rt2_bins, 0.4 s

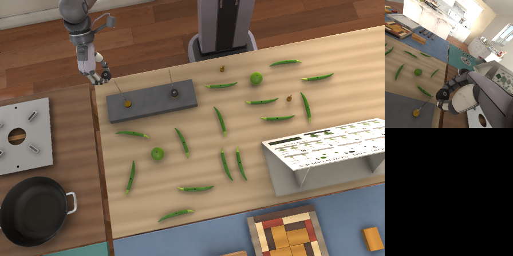R 415 -514 255, 10 25 -96, 93 -37 0, 20, tips 13 20 105, 20 54 106, 6 53 105, -8 36 48. Base. Camera 902 -316 1109, -31 3 -95, 19 98 -3

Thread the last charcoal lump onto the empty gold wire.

0 131 137 123 128 129 128 239 128 128 128 128 128 128 128 128 128 128 128 128 128 128 128
